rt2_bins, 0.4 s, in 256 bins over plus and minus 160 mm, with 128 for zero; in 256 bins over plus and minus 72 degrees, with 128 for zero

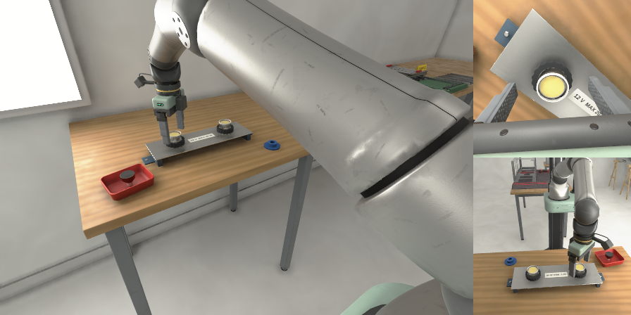R 745 0 73, 0 0 -100, 72 -70 0, 94. Base. Camera 86 203 401, 71 -47 -53, -54 -84 2

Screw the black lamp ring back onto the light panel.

0 106 128 186 128 128 128 0 128 128 128
